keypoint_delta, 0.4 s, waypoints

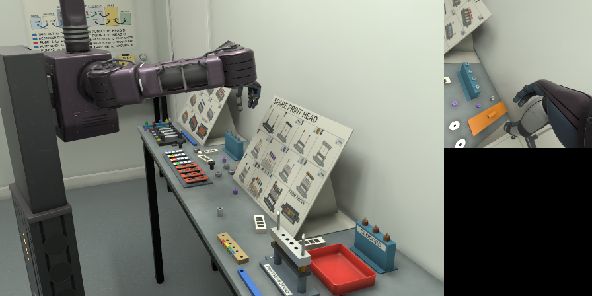R 70 329 1366, -1 100 0, 71 0 70, 37, tips 13 14 105, 20 64 105, 5 64 106, -8 34 55, -18 33 50. Base. Camera 559, -1 33 95, 100 3 0

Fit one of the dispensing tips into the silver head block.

R479599623495500500508499498t500500500i500500500m500500500r500500500l500500500 B500500500
